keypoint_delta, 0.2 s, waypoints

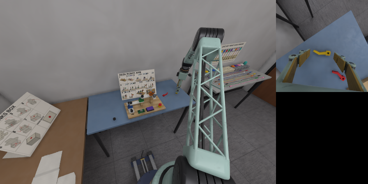R 490 775 943, -2 100 -2, -39 -2 -92, 111. Base. Camera 826, 0 66 75, 100 0 0

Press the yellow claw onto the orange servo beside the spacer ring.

R499506497502497504502503504 B500500500
